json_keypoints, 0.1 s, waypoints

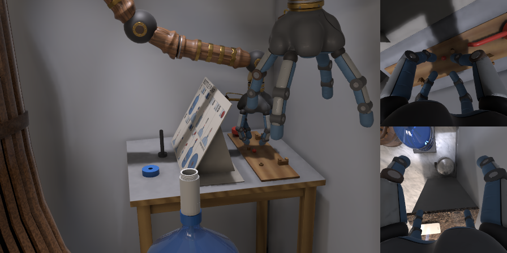R 880 -113 385, 4 8 -100, 95 -31 1, 195, tips 0 -110 179, 109 0 179, 0 109 179, -109 0 179. L 652 551 68, 0 0 -100, -77 64 0, 54, tips 0 36 179, 37 0 179, 0 -37 179, -37 0 179. Base. Camera 946 -871 605, -34 88 -32, 94 35 -3
{"right": {"points": [875.9, -122.3, 504.1, 777.8, -79.4, 383.5, 982.7, -145.9, 385.7], "thumb": [0.0, -109.6, 178.9], "index": [109.4, 0.0, 179.0], "middle": [0.0, 109.4, 179.0], "ring": [-109.4, 0.0, 179.0]}, "left": {"points": [651.9, 550.9, 188.3, 623.5, 574.5, 68.4, 680.2, 527.7, 68.3], "thumb": [0.0, 36.3, 178.8], "index": [37.0, 0.0, 178.9], "middle": [0.2, -36.9, 178.7], "ring": [-37.3, 0.2, 178.9]}, "base": [0.0, 0.0, 0.000]}

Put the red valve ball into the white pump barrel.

{"right": {"points": [875.5, -122.6, 504.3, 777.6, -79.6, 383.6, 982.5, -146.1, 385.9]}, "left": {"points": [652.4, 550.7, 172.8, 631.9, 567.9, 52.8, 672.7, 534.1, 52.7], "thumb": [0.0, 25.9, 177.8], "index": [25.5, 0.0, 177.5], "middle": [0.0, -25.7, 177.3], "ring": [-25.3, 0.2, 177.5]}, "base": [-0.4, -0.1, 0.001]}
